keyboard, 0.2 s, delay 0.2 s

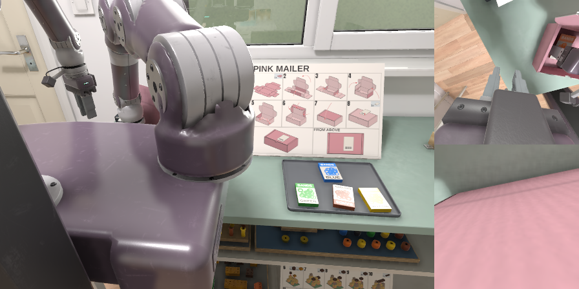R -261 508 734, 1 100 -1, 77 -1 -64, 59. L -426 363 813, 0 100 1, 77 1 -63, 28. Base. Camera 524, -2 52 85, 100 4 0

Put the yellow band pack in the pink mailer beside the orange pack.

R> r7 s1 x1
